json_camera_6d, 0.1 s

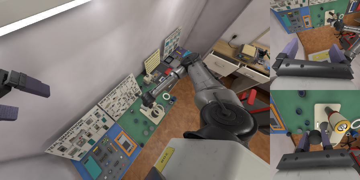R 86 137 737, 1 46 89, 51 -77 40, 36. L -277 30 230, 27 39 88, 82 -57 0, 94. Base. Camera 972, 0 -46 -89
{"right": {"position": [0.086, 0.137, 0.737], "rotation": [-0.862, -0.447, 0.238, 0.507, -0.766, 0.396], "gripper": 0.036}, "left": {"position": [-0.277, 0.030, 0.230], "rotation": [-0.499, -0.724, 0.475, 0.822, -0.569, -0.003], "gripper": 0.094}, "base": [0.000, 0.000, 0.000]}

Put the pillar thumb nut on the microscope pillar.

{"right": {"position": [0.107, 0.084, 0.742], "rotation": [-0.937, -0.311, 0.159, 0.349, -0.831, 0.434], "gripper": 0.022}, "left": {"position": [-0.277, 0.030, 0.230], "rotation": [-0.499, -0.724, 0.476, 0.822, -0.569, -0.003], "gripper": 0.094}, "base": [0.000, 0.000, 0.000]}
